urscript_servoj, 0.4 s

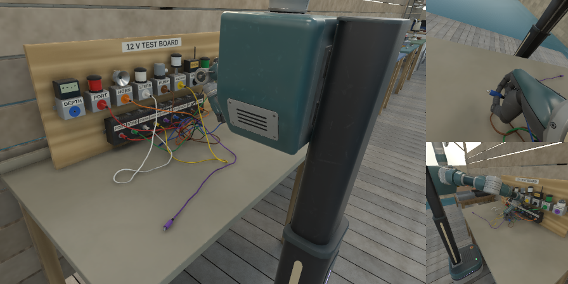R joints 77 54 -104 72 -78 101 44, 434 -389 92, -8 -28 -96, -93 36 -3, 1, tips 18 35 106, 19 56 108, 7 45 62, -10 44 55, -23 43 51. Torso joints 753. Base. Camera -193 493 557, 56 -69 -46, -76 -64 5
servoj([1.3413, 0.9393, -1.8157, 1.2484, -1.3697, 1.7637, 0.7720])
rq_move(254)
set_thumb([0.018, 0.035, 0.106])
set_index([0.019, 0.056, 0.108])
set_middle([0.007, 0.045, 0.062])
set_ring([-0.010, 0.044, 0.055])
set_little([-0.023, 0.043, 0.051])
set_torso([0.753])
set_base([0.000, 0.000, 0.0000])

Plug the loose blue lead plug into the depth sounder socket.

servoj([1.4053, 0.8156, -1.8110, 1.5476, -1.5039, 1.7728, 0.8691])
rq_move(255)
set_thumb([0.021, 0.055, 0.095])
set_index([0.023, 0.038, 0.095])
set_middle([0.007, 0.045, 0.063])
set_little([-0.022, 0.042, 0.051])
set_base([0.000, 0.000, 0.0002])
